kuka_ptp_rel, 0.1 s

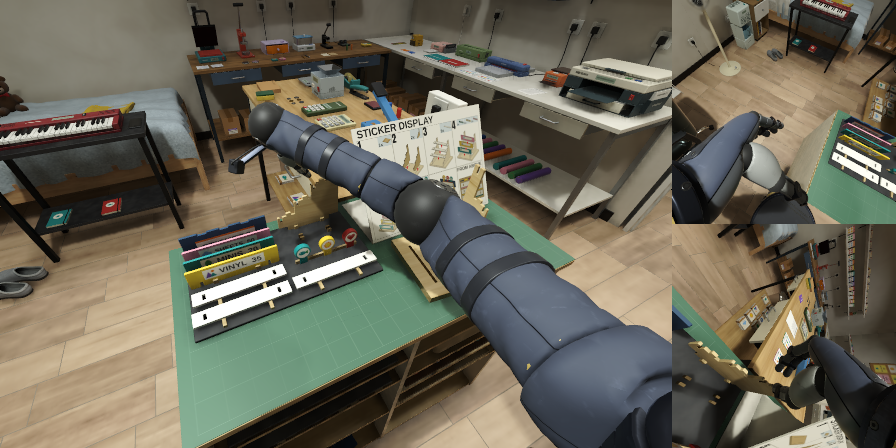R joints 80 10 -65 52 24 -82 19, 760 -170 187, 5 -54 -84, 99 10 0, 16, tips 15 31 124, 24 62 125, 6 62 125, -10 41 66, -21 39 60. L joints 73 93 -29 130 100 -96 108, 376 334 361, 24 -58 -77, -59 -72 36, 96, tips 15 12 123, 21 -106 124, 4 -106 125, -13 -107 122, -28 -104 102. Torso joints 703. Base. Head -20 41. Camera 130 -26 572, 71 -26 -66, -34 -94 0

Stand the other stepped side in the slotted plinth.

R: PTP_REL {A1 -0.39, A2 -0.21, A3 -0.15, A4 -0.35, A5 -0.28, A6 0.44, A7 0.24}
R: GRIP(15.5)
L: PTP_REL {A1 -0.11, A2 0.35, A3 -0.22, A4 -0.13, A5 0.04, A6 0.40, A7 -0.33}
